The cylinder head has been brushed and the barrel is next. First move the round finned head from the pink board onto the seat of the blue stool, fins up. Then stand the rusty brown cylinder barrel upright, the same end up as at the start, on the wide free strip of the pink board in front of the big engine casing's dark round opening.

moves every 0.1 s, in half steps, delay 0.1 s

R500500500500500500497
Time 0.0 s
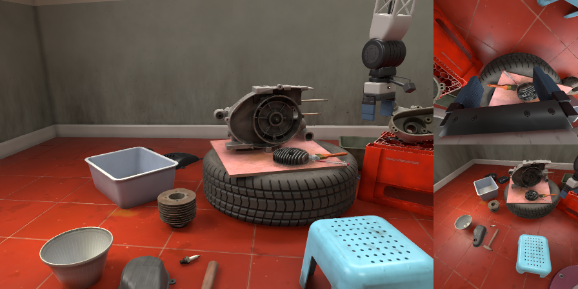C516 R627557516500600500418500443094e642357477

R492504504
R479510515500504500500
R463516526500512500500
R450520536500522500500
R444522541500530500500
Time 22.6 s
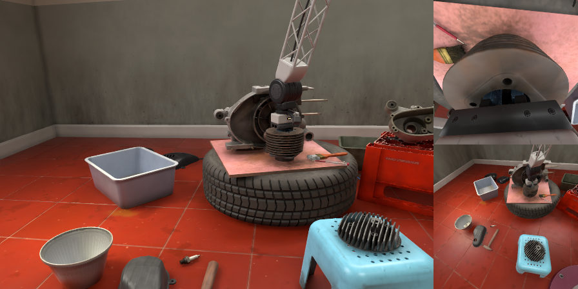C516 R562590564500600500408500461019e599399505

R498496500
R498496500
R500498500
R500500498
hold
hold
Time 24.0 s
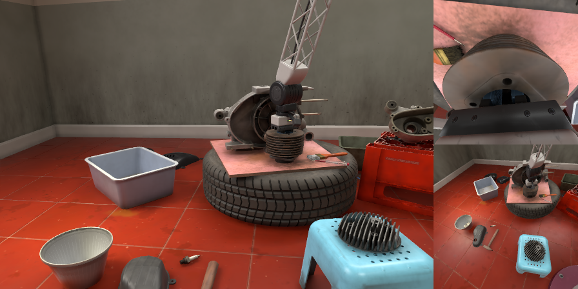C516 R562591564500600500408500461014e599401505

R502492494500500498497
R502476498
R502460498
R502440498
R500426496500500500540
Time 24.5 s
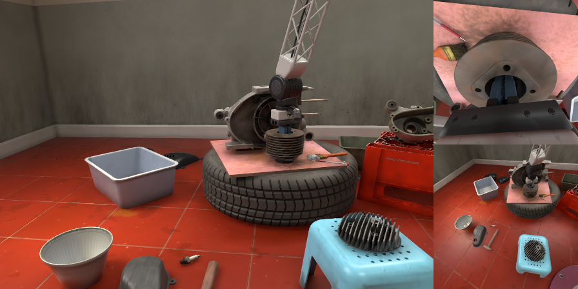C516 R562584564500600500408500461003e599396504

R501414488500500500540
R505416472498500500540
R508430448498500500540
R511450425500500500540
R510464423500500500540
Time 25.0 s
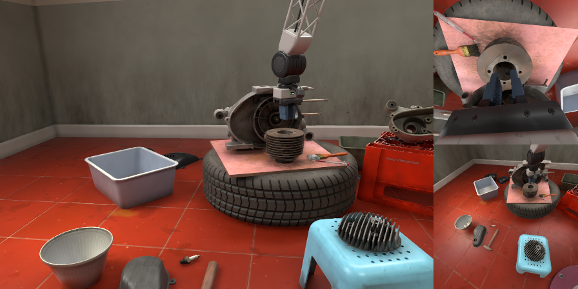C516 R563564556500600500408500461027e601375498

R509472434498500500540
R508482450498500498540
R506488466500500498539
R501492484500500500500
hold
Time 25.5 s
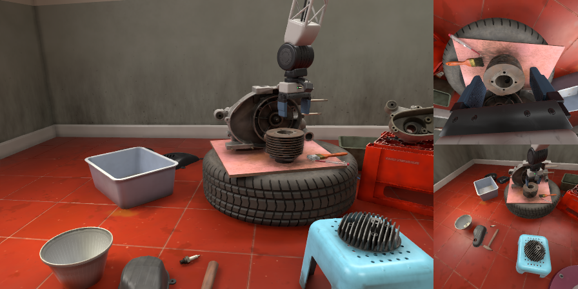C516 R565558542500600501408500461090e600364491

hold
hold
hold
hold
hold
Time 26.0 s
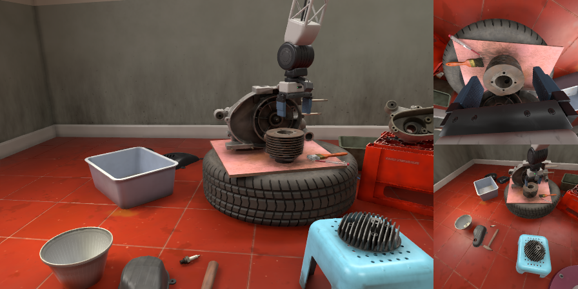C516 R565558542500600500408500461093e600364491

hold
hold
hold
hold
hold
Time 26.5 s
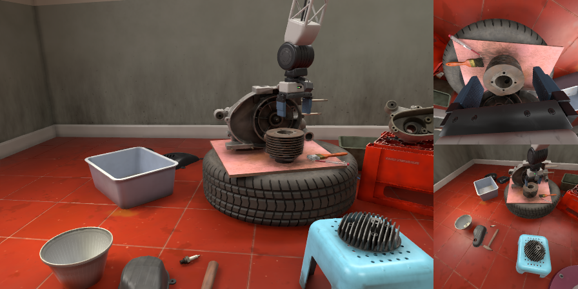C516 R565558542500600500408500461093e600364491

done
